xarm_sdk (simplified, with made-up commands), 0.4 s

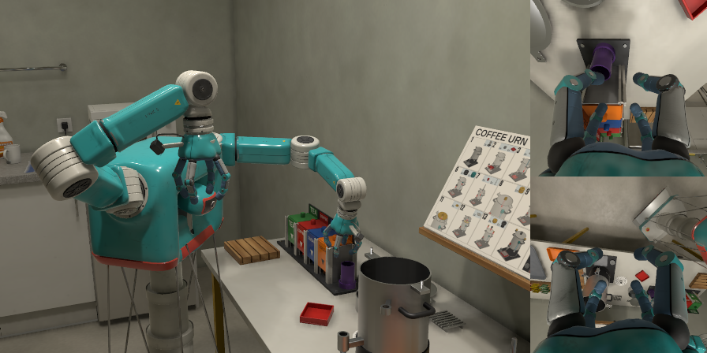R 312 -393 478, 0 0 -100, 0 100 0, 60, tips 0 -37 123, 36 0 123, 0 36 123, -36 0 123. L 497 199 154, -19 26 -95, -16 -96 -24, 55, tips 0 35 123, 34 0 123, 0 -34 123, -34 0 123. Base. Camera 770 -1399 784, -30 92 -24, 95 30 -2
right.set_servo_cartesian([312.5, -392.7, 478.0, 180.0, 0.2, 180.0])
right.set_gripper_position(403)
right.move_thumb(0.0, -37.0, 123.3)
right.move_index(36.2, 0.0, 123.0)
right.move_middle(0.0, 36.2, 123.0)
right.move_ring(-36.2, 0.0, 123.0)
left.set_servo_cartesian([496.5, 199.5, 153.5, -166.0, 12.7, -6.1])
left.set_gripper_position(373)
left.move_thumb(0.0, 34.7, 122.8)
left.move_index(34.4, 0.0, 122.5)
left.move_middle(0.0, -34.0, 122.9)
left.move_ring(-34.3, 0.0, 122.9)
base.move(0.0, 0.0, 0.0)

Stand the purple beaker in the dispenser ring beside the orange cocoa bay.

right.set_servo_cartesian([312.4, -392.7, 478.1, 180.0, 0.2, 180.0])
right.set_gripper_position(401)
right.move_thumb(0.0, -36.7, 123.6)
right.move_index(36.5, 0.0, 123.1)
right.move_middle(0.0, 36.5, 123.1)
right.move_ring(-36.5, 0.0, 123.1)
left.set_servo_cartesian([436.6, 154.7, 214.4, -166.0, 12.8, -6.1])
left.set_gripper_position(475)
left.move_thumb(0.0, 42.1, 122.8)
left.move_index(41.2, 0.0, 122.5)
left.move_middle(0.0, -41.9, 122.8)
left.move_ring(-42.1, 0.0, 122.9)
